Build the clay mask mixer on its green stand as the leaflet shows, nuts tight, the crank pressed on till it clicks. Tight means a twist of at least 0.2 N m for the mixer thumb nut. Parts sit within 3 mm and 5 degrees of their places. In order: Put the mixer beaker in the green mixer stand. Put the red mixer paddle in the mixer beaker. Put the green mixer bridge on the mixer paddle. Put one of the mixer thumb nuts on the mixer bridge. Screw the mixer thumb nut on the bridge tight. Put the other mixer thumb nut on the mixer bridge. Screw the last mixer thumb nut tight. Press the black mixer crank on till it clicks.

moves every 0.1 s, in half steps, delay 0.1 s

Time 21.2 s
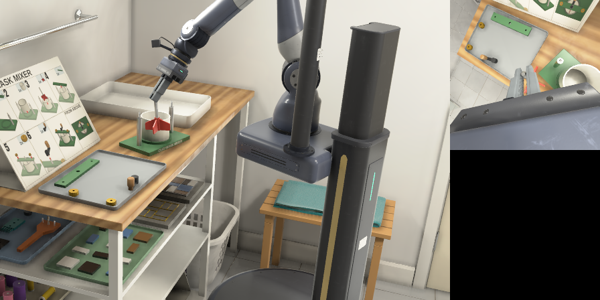C522 R461645699449582475464506593009e548533706

R498458602503532508500
R487466600504530509500
R483490590505526511500
R484514570504520509500
R491530539
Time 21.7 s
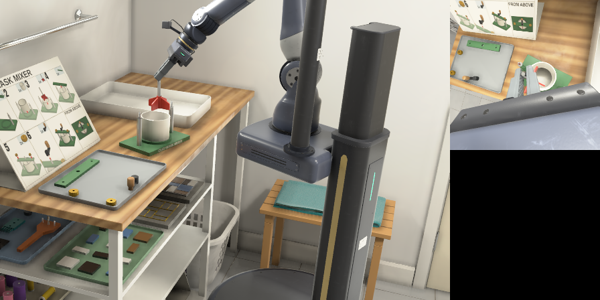C522 R459638725437577492489501599009e550532709

R498532514
R502520503
R503506500
hold
hold
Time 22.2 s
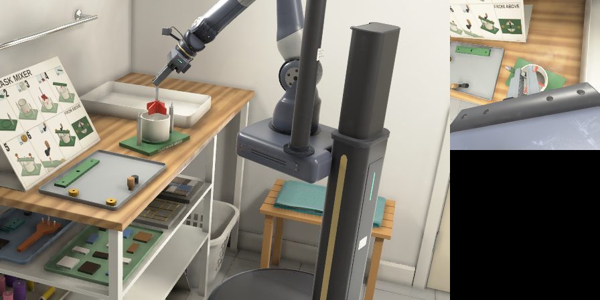C522 R458644728436577494491500600009e546533711

hold
hold
R502500499
R500500497
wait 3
R501510502500502500500
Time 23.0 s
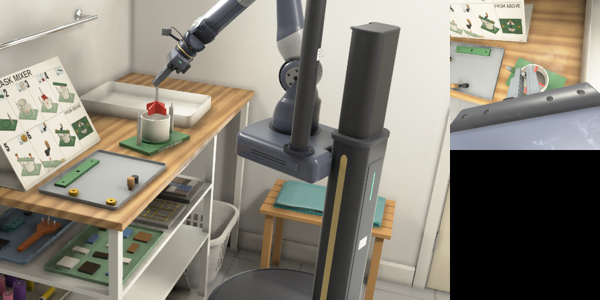C522 R458644727436577494491500600009e546533711

R500524500500504500500
R500542500
R503554500
R503558500
R503556500
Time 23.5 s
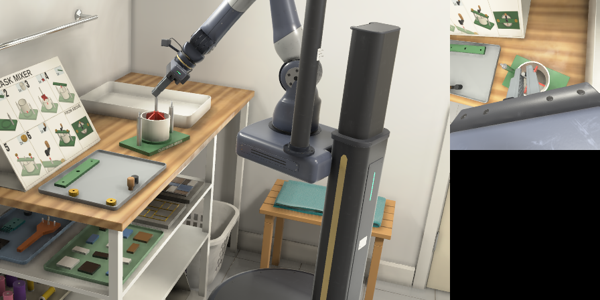C522 R458656727436577495493500600009e535538715

R502544499
R503530500
R503514500
hold
hold
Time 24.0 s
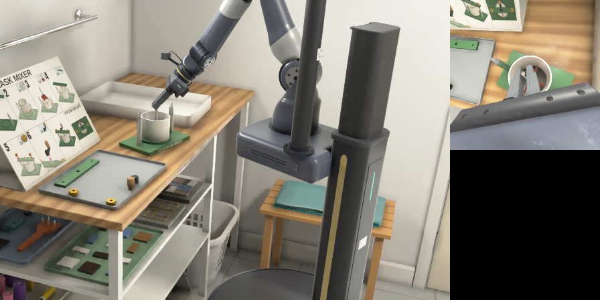C522 R458663727436577495493500600009e529541717

hold
R500500500
R500504500
R500508503
R501508502
R501508502
R503510500
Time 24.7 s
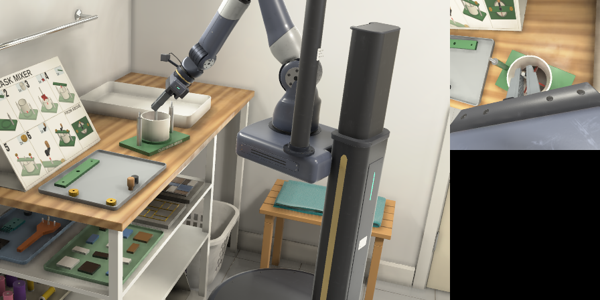C522 R457665727436577495493500600009e526542718

R503510500
R503498500
hold
hold
hold
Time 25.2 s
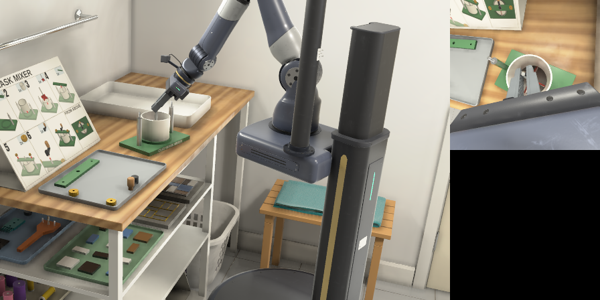C522 R457665728436577495493500600009e526543718

hold
hold
R502500499500500500527
hold
hold
R501498502
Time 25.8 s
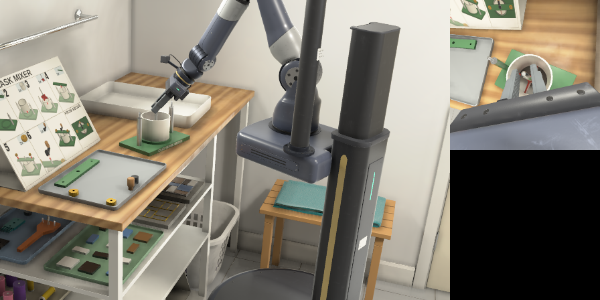C522 R457666727436577495493500600032e526543718

hold
hold
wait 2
R503482500
R500462500
R487442492500496500500
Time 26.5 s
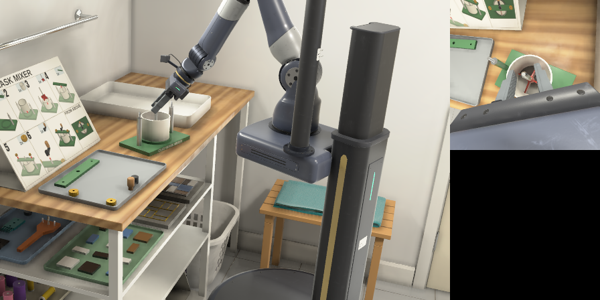C522 R457663728436577495493500600036e530540717

R467432481500488503481
R446446465500478503500
R428470450500468503500
R418496440500464503500
R421512433498464501500
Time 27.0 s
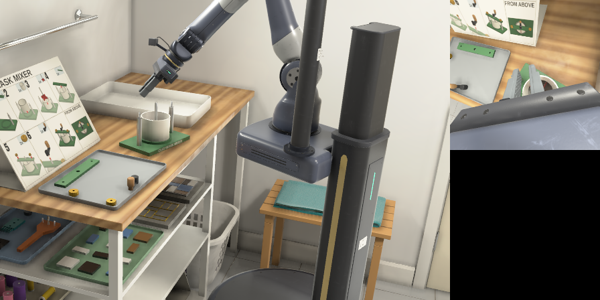C522 R444651719437575483474500597017e529540714

R428520429498464501500
R434526427500464503500
R440530422500462503500
R445534419498462501500
R452538419498464501500
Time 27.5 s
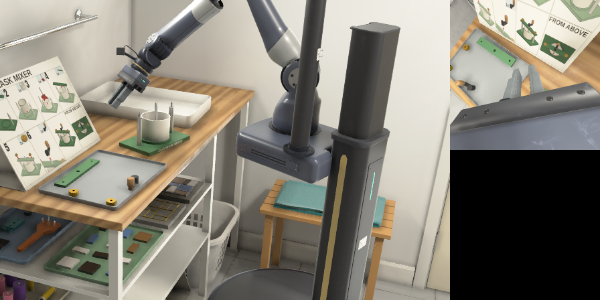C522 R425658699446575462443500582017e511552711

R457542415500462503500
R464544415501462502500
R472546415500464500500
R480548413500464500500
R486550414500464500500
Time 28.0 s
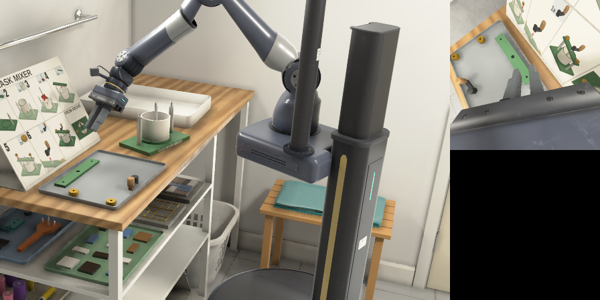C522 R414670675462575446418500558017e496568704

R491552418502464499500
R497550426502468499500
R500536444502476499500
R503524463500484500500
R505510482
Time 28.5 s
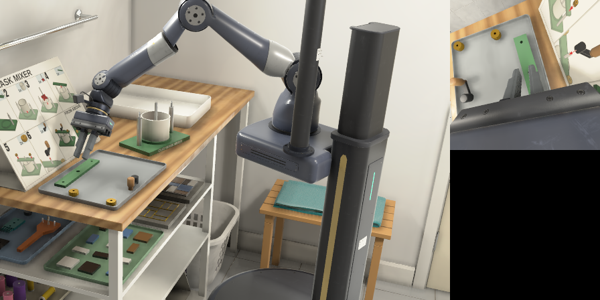C522 R412683657479577439406501533017e488582696

hold
hold
hold
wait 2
R501512502
R501526502
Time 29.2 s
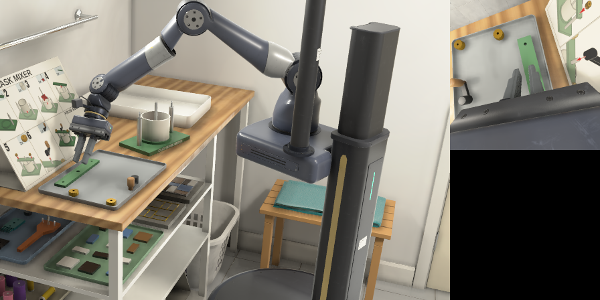C522 R413684655480576438405500531017e487583696

R501528502
R501520502
R503516500
R503512500
R506506498
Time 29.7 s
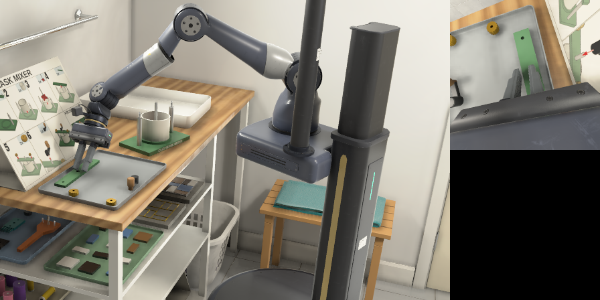C522 R412690655480576438405500531017e485587696

R510506497
R514504495502500499500
R517504496
R515504497
R513504498
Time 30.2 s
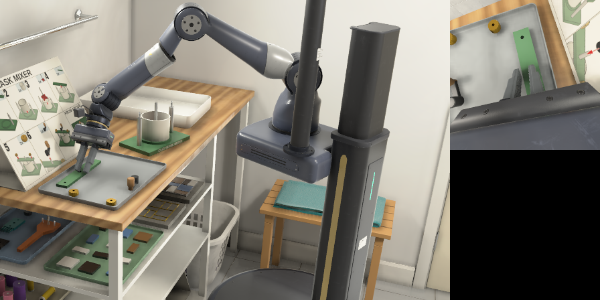C522 R414690655479576439405499532017e486585695

R515502497
R515498497
R508490497
R497482500500498500528
R486482500
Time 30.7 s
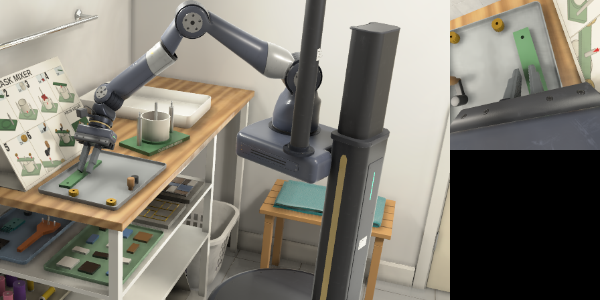C522 R415689654480577439405500531018e487584695

R480490499
R487496499
R498498501
hold
hold
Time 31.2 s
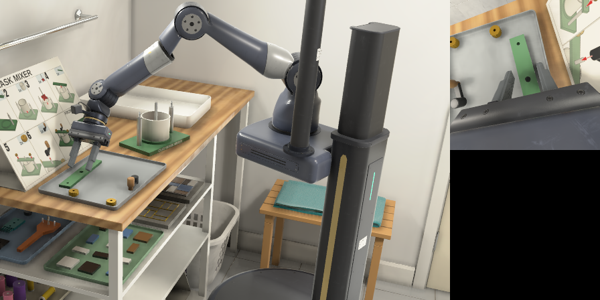C522 R412688654480577439405500531045e486585695

R502506499500498500500
R503514500500494500500
R503518500
R501516502500498500500
R503510500
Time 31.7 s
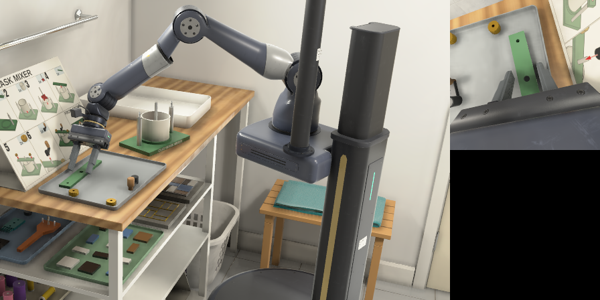C522 R412692654482577438404500528045e485588695

hold
hold
R502498499500500500477
hold
hold
hold
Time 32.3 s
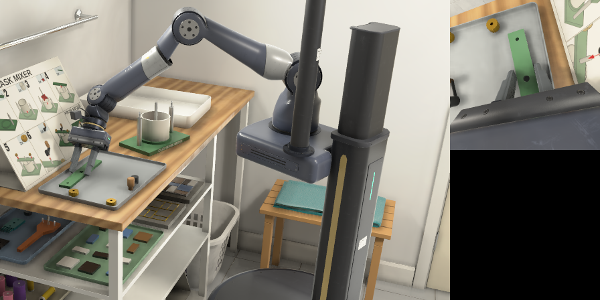C522 R412692654483577438404500528034e485589695

hold
hold
R505480504
R513462508500500497500
R538450522501502494500
R564446538500504490500
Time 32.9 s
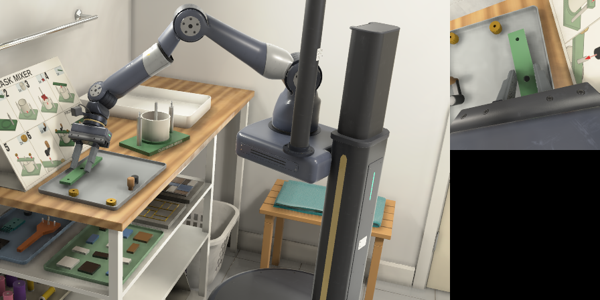C522 R414687655483577438404502528034e487582697

R582448547499504488500
R591456546501504487500
R594460546501504487500
R597462544501504487500
R599466543499504488500
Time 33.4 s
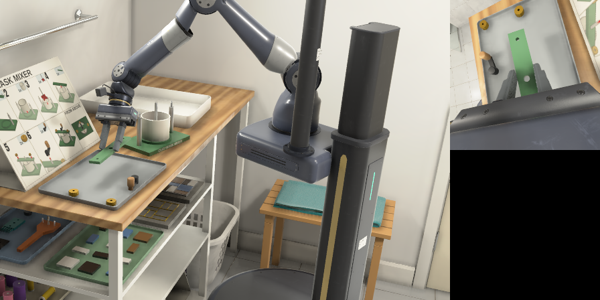C522 R437675668488579439406511533034e500562703

R602468541499506488500
R603468538499506488500
R601470536497506490500
R601470536497506490500
R601470536497508492500
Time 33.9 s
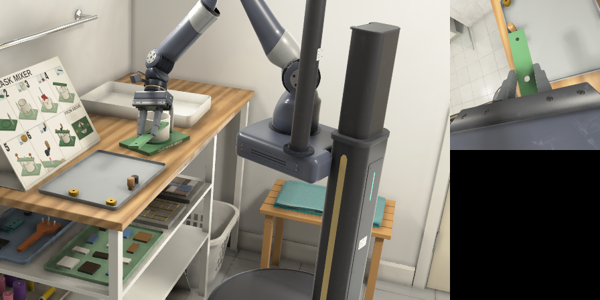C522 R463666678492579439410521538034e516548709

R598470538497510495500
R591468546499512498500
R561468565499514506500
R523468584502516513500
R478474594504514517500
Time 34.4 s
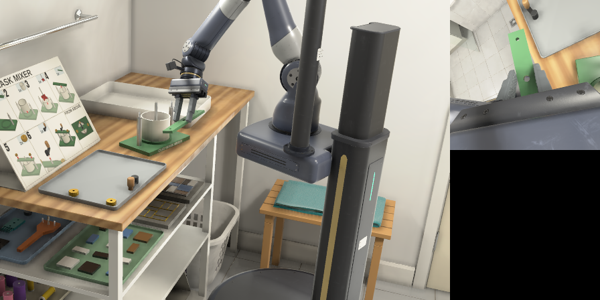C522 R484658692484577438415521548034e534538715

R450480592507512520500
R435486588508510519500
R438488578509508516500
R452490561506506513500
R468492542504504509500
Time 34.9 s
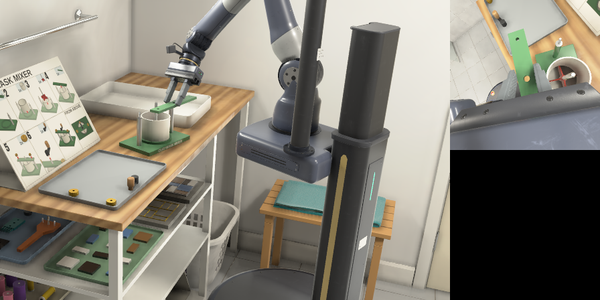C522 R470654715466577446418504557034e533540723

R485496520
hold
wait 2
R503498500
hold
hold
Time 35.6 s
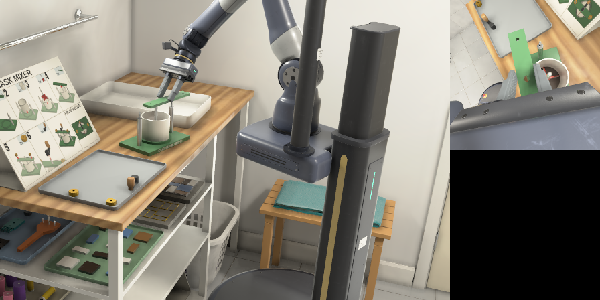C522 R467653719464577447418501558034e533541724

R503498500
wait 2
R493500507
R483502514
R472504522
R464504525
R469504522
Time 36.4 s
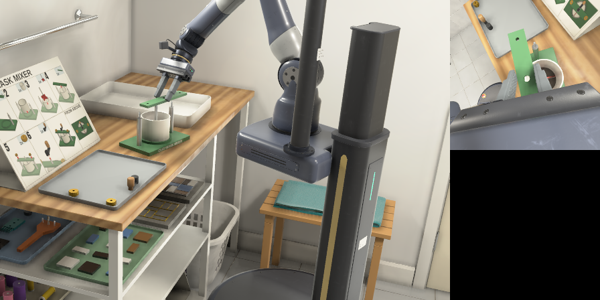C522 R462654722464577447418501557034e528543727

R480504517501502502500
R491500509
hold
hold
hold
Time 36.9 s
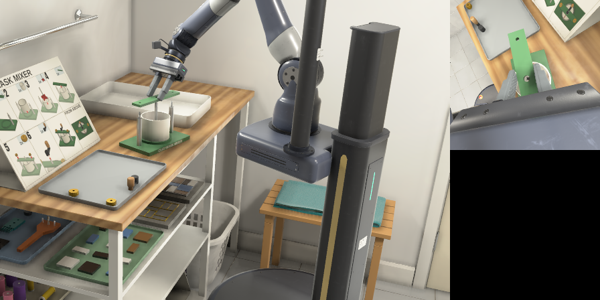C522 R458655725463577447419501558034e527545728

R501500502
R500506500500498500500
R500508500
R502508499
R503508500
R503510500
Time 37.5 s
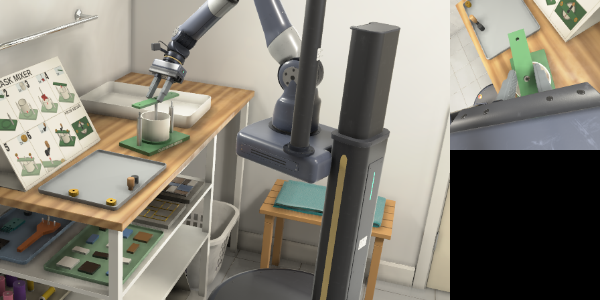C522 R458657725464577447418501557034e525546729

R503510500
R503508500
R503508500
R502510499
R502510499
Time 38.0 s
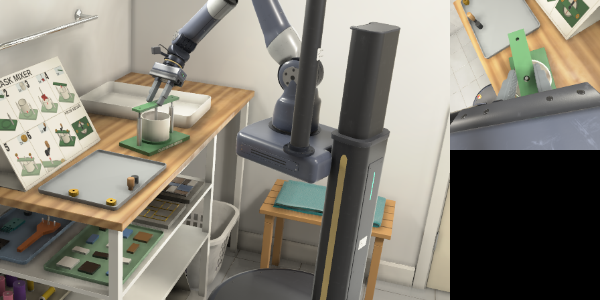C522 R458660725463577447418501558034e523548730

R503508500
R501508502
R501508502
R503510500
R503510500
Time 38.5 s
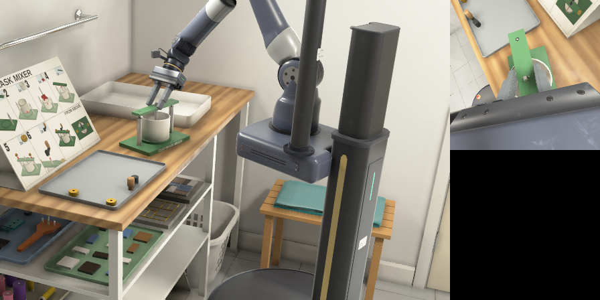C522 R458663725463577447418501557034e522549731

R503508500
R503508500
R502508499
R502508499
R503508500
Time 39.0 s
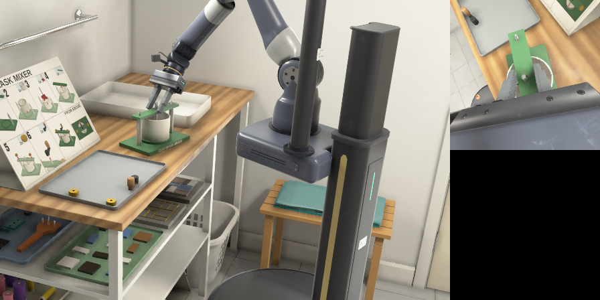C522 R458666725463577447418501558034e520550732

R503512500
R503498500
hold
hold
hold
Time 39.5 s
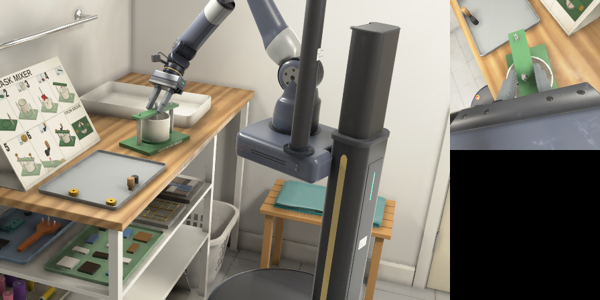C522 R458666725463576447418501558034e520550732

hold
hold
R503498500500500500510
hold
hold
hold
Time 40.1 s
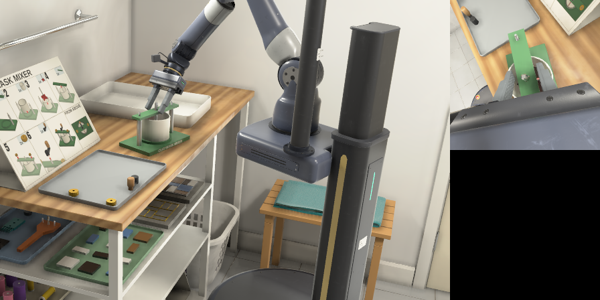C522 R458666725463577447418501558044e520550732

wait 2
R502482499
R499462498
R489442491
R472436481500500500492
R446458458502498499500
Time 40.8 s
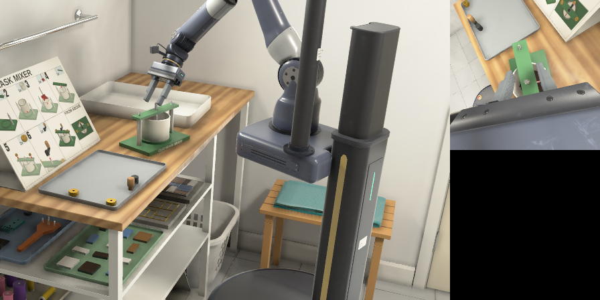C522 R455655723464577447418501558040e525546727

R423488437503498498500
R417516421
R421528416502500499500
R429534413503500500500
R433534408
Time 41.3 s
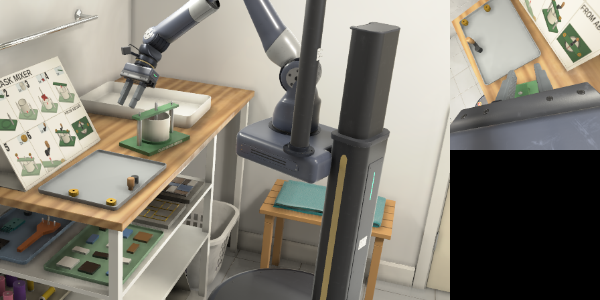C522 R434659702466579449417501556036e512552717

R440532405
R448532402
R453534396
R459534394
R465532392500500503500
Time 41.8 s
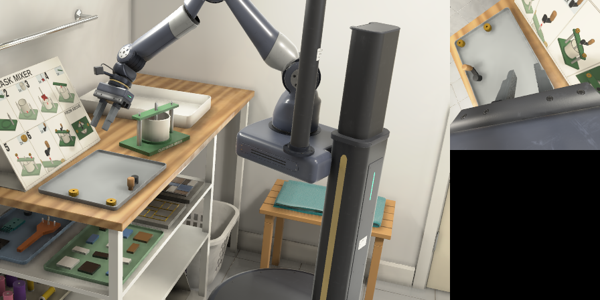C522 R419668675466579449417501556036e500562703

R473530392
R479532387
R484532387497500502500
R490532385
R496530387497500502500
